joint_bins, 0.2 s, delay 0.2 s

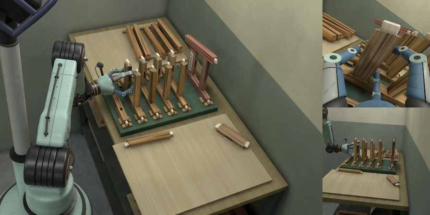R joints -67 64 97 58 -85 73, 414 500 137, 99 15 0, 15 -99 0, 81, tips 0 -50 147, 41 25 147, -41 25 146. Torso joints 308. Base. Camera -34 -730 1315, 31 62 -72, 92 -39 7

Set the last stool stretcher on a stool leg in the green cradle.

122 127 133 132 125 129 146 128 128 128 128 128 128 128 128 128 128 128 128 128
